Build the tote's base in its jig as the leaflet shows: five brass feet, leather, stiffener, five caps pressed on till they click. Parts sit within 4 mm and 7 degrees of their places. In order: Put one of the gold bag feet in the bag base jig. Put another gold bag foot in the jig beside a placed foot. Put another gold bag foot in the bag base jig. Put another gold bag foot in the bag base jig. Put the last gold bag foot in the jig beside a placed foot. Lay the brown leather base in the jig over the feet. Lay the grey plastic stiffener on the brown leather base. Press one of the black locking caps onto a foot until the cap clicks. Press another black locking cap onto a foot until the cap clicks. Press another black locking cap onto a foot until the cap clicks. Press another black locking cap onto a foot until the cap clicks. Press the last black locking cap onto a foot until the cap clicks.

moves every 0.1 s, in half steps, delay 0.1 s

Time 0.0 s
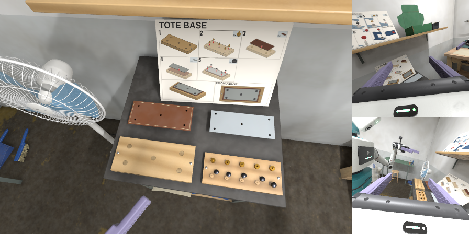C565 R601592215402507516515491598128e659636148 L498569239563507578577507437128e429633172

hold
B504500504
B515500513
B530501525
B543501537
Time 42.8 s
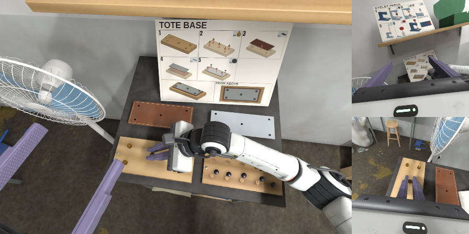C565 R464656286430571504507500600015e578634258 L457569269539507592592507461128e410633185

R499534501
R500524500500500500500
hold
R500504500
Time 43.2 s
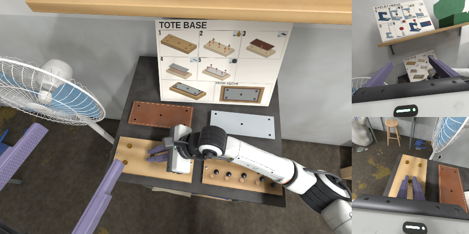C565 R463663286430571504507500600015e578636256 L457569269539507592592507461128e410633185

hold
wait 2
R500504500
R500510500
R501514501
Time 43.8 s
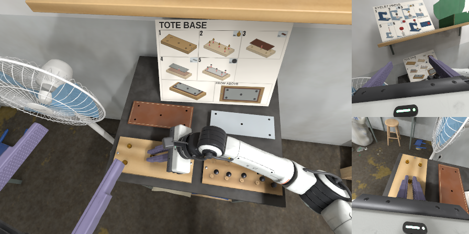C565 R463663286430571504507500600015e578636256 L457569269539507592592507461128e410633185

R501514501500500500512
hold
hold
hold
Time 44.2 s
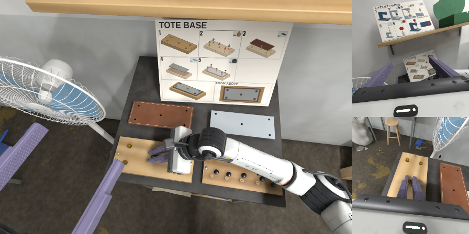C565 R464666286430571504506500600015e578637255 L457569269539507592592507461128e410633185

hold
hold
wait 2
R500490500
R503478500
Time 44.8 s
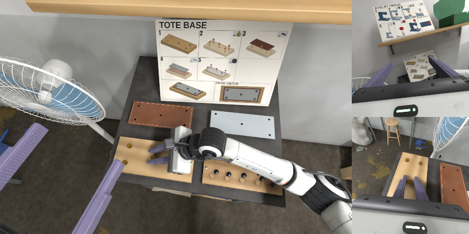C565 R464666287430571504506500600027e578637255 L457569269539507592592507461128e410633185

R511458500
R524446498500502500500
R551452496500504497500e537492505
R575464493500504497500
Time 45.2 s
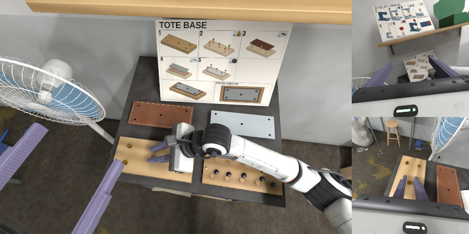C565 R466658286430571505507500600027e580635257 L457569269539507592592507461128e410633185

R592480490499504499500
R600492490499504499500
R603496490499504499500
R603496490499504499500
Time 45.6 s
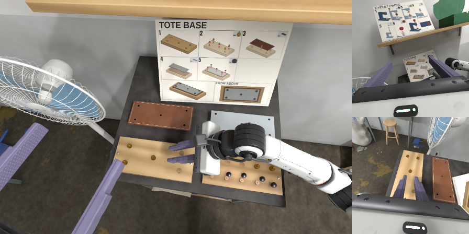C565 R482652285431572507511500599027e596635256 L457569269539507592592507461128e410633185

R604498488499504499500
R604502488499504499500
R603504490499504499500
R604504491499504499500
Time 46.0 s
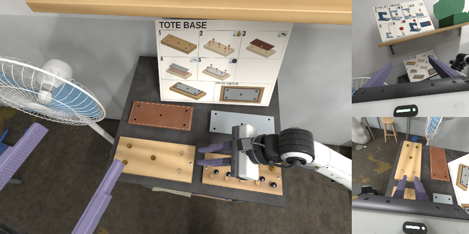C565 R508652282431572510515500599027e618633248 L457569269539507592592507461128e410633185

R604504491499506499500
R603506490
R602512488500504497500e587434431
R597518490500506497500e580416430
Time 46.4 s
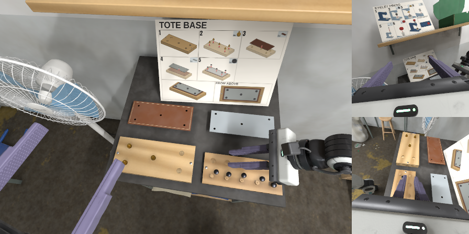C565 R528652281432572513518500598027e639623235 L457569269539507592592507461128e410633185

R579530492e560416442
R559542495499502499500
R534552499499502499500
R514554500
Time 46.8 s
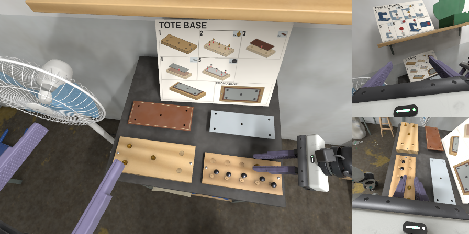C565 R549659279434573515522500598027e653606223 L457569269539507592592507461128e410633185

R503544500500502500500
R500528500
hold
hold
